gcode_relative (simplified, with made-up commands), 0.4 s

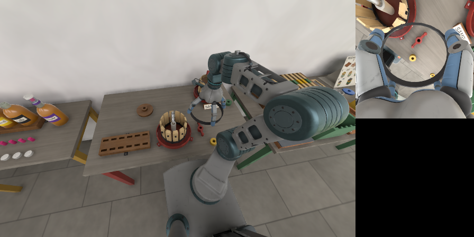R 394 -95 266, 0 0 -100, -3 -100 0, 160, tips 0 -98 154, 98 0 154, 0 98 154, -98 0 154. Base. Head -12 54. Camera 12 148 761, 58 -12 -81, -21 -98 0

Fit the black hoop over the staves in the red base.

G91 G1 X19.2 Y100.5 Z11.5
